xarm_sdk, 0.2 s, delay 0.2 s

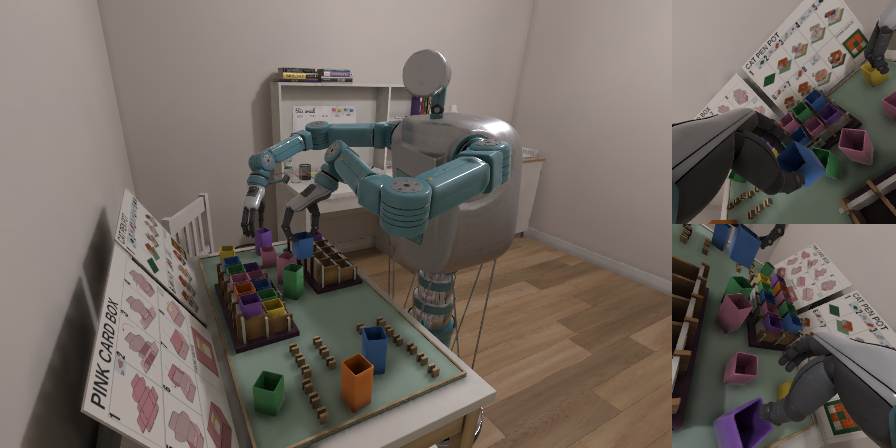R 593 -157 123, 0 0 -100, 51 86 0, 62, tips 15 8 125, 24 85 126, 7 85 126. L 489 97 197, 1 0 -100, -98 -22 0, 40, tips 15 -18 124, 24 -73 125, 7 -72 125. Base. Camera 651 943 564, -27 -89 -37, -96 28 2
right.set_servo_cartesian([592.6, -156.6, 122.7, -179.9, -0.1, 149.3])
right.set_gripper_position(551)
right.move_thumb(14.9, 7.9, 124.6)
right.move_index(24.0, 85.2, 125.5)
right.move_middle(6.8, 85.1, 125.6)
left.set_servo_cartesian([489.3, 97.2, 197.0, -179.7, -0.2, -77.5])
left.set_gripper_position(350)
left.move_thumb(15.2, -17.9, 124.4)
left.move_index(24.3, -72.8, 125.2)
left.move_middle(7.0, -72.2, 125.3)
base.move(0.0, 0.0, 0.0)

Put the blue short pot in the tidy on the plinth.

right.set_servo_cartesian([635.2, -153.7, 118.9, -179.9, -0.1, 120.5])
right.set_gripper_position(556)
right.move_thumb(15.1, 8.2, 124.5)
right.move_index(24.0, 85.0, 125.5)
right.move_middle(6.8, 85.3, 125.7)
left.set_servo_cartesian([421.0, -2.0, 188.5, -180.0, 0.1, -79.0])
left.set_gripper_position(218)
left.move_thumb(15.3, -26.1, 123.4)
left.move_index(23.9, -69.0, 124.5)
left.move_middle(6.7, -67.5, 124.1)
base.move(0.0, -0.1, 0.0)
